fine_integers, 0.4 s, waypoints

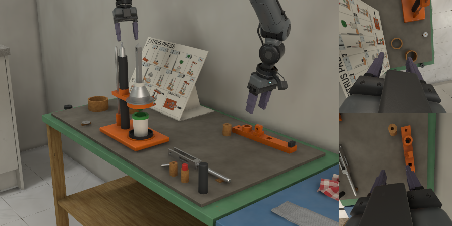R 476 -326 931, -1 26 -97, 100 4 1, 54. L 380 326 1088, -11 -32 -94, -94 34 0, 63. Base. Camera -710 -1413 1467, 57 75 -33, 80 -60 -1
47644,-32552,93055,-20365,-21227,-2774,5444,37970,32553,108764,16344,-23331,2866,6285,0,0,0

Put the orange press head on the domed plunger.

47479,-32568,93003,-20359,-21222,-2750,5444,37819,32572,108713,16340,-23320,2853,6285,6017,-91,5
